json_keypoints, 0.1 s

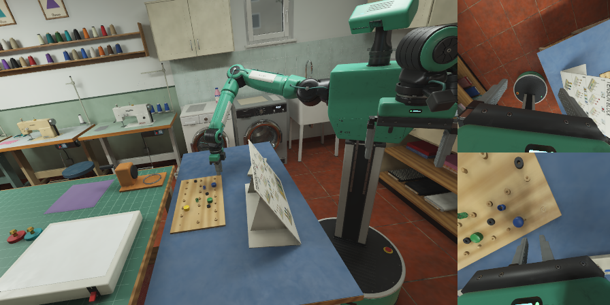R 320 -659 905, -1 0 -100, -97 -26 0, 25. L 610 50 1253, 0 0 -100, 0 -100 0, 110. Base. Camera 1142 -34 1511, -75 -50 -44, -50 86 -12
{"right": {"points": [320.8, -659.6, 1024.6, 341.6, -653.4, 904.5, 298.6, -664.8, 904.7]}, "left": {"points": [610.1, 50.2, 1373.1, 610.0, -14.6, 1253.0, 610.0, 115.4, 1253.2]}, "base": [0.0, 0.0, 0.000]}

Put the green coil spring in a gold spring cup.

{"right": {"points": [381.6, -675.0, 1017.1, 403.0, -669.6, 897.1, 360.0, -681.0, 897.1]}, "left": {"points": [609.9, 50.1, 1373.0, 609.9, -14.7, 1252.9, 609.9, 115.3, 1253.2]}}
